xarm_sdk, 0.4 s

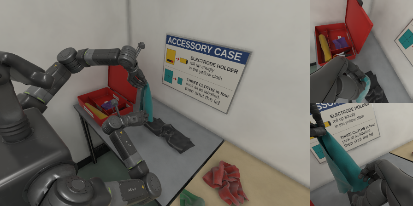R 502 43 1023, 65 57 -50, 71 -69 15, 39, tips 15 20 124, 21 74 125, 4 75 125, -13 75 122, -28 77 109. L 572 62 1191, 56 -37 -74, -14 -92 36, 0, tips 15 -46 121, 21 -56 125, 4 -53 123, -12 -50 121, -28 -52 109. Base. Camera 32 -470 1559, 64 54 -55, 67 -74 5
right.set_servo_cartesian([501.9, 42.6, 1023.4, 163.7, -58.6, 59.9])
right.set_gripper_position(349)
right.move_thumb(15.1, 20.0, 123.9)
right.move_index(21.1, 74.0, 125.3)
right.move_middle(4.0, 74.9, 125.1)
right.move_ring(-12.6, 75.3, 121.8)
right.move_little(-27.7, 77.3, 109.2)
left.set_servo_cartesian([571.7, 62.2, 1191.2, 154.2, -34.4, 6.6])
left.set_gripper_position(0)
left.move_thumb(14.5, -45.5, 121.4)
left.move_index(20.6, -56.1, 125.3)
left.move_middle(3.8, -53.0, 123.4)
left.move_ring(-12.4, -50.4, 121.4)
left.move_little(-27.9, -52.1, 109.1)
base.move(0.0, 0.0, 0.0)

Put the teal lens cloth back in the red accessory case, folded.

right.set_servo_cartesian([504.4, 44.6, 1022.5, 164.1, -58.8, 58.8])
right.set_gripper_position(342)
right.move_thumb(15.1, 21.0, 123.9)
right.move_index(21.1, 73.2, 125.3)
right.move_middle(3.9, 75.2, 125.1)
right.move_ring(-12.6, 74.3, 121.8)
right.move_little(-27.7, 76.3, 109.2)
left.set_servo_cartesian([571.6, 62.0, 1191.4, 154.2, -34.5, 6.6])
left.move_thumb(17.4, -56.3, 116.7)
left.move_index(20.7, -45.7, 120.9)
left.move_middle(4.0, -52.5, 123.3)
left.move_ring(-12.5, -50.8, 121.5)
base.move(-0.3, 0.0, 0.0)
